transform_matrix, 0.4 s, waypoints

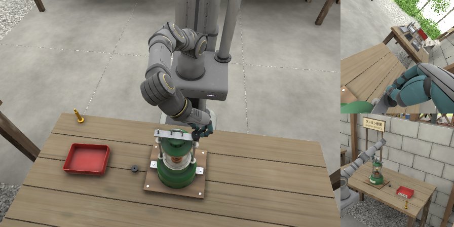R 543 59 300, 0 0 -100, -4 100 0, 0, tips 23 39 100, 18 49 105, 3 53 106. Base. Camera 908 44 868, -59 -11 -80, -15 99 -2
matrix: -0.999 -0.042 -0.003 0.543 -0.042 0.999 0.001 0.059 0.003 0.001 -1.000 0.300; gripper: 0.000; thumb: 0.023 0.039 0.100; index: 0.018 0.049 0.105; middle: 0.003 0.053 0.106
base: 0.000 0.000 0.000

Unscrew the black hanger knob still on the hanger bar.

matrix: -0.997 -0.077 0.001 0.546 -0.077 0.997 0.000 0.056 -0.001 0.000 -1.000 0.300; gripper: 0.009; thumb: 0.013 0.028 0.103; index: 0.017 0.049 0.104; middle: 0.003 0.051 0.105
